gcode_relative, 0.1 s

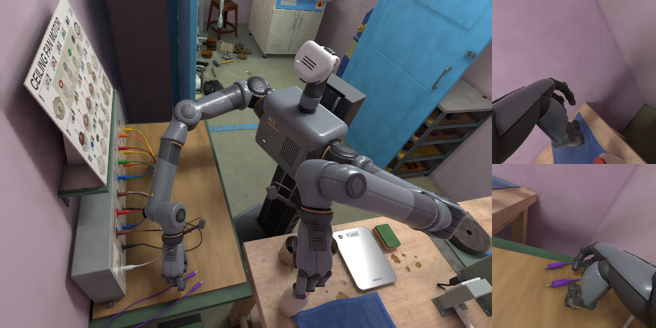R 612 143 31, -11 22 -97, 67 74 9, 13, tips 18 26 107, 26 67 109, 6 44 75, -13 40 66. L 471 387 383, 3 15 -99, -61 -78 -13, 18, tips 18 -22 107, 26 -70 109, 6 -44 75, -13 -40 67. Base. Camera 754 423 951, -50 -45 -74, -78 61 16

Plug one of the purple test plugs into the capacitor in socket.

T1 G91 G1 X0.3 Y0.8 Z-5.2 A0.0 B0.0 C0.3 S9.5
T1 M100 (index) -0.2 -2.1 0.0
T2 G91 G1 X0.0 Y0.0 Z0.0 A0.0 B0.0 C0.0 S18.5
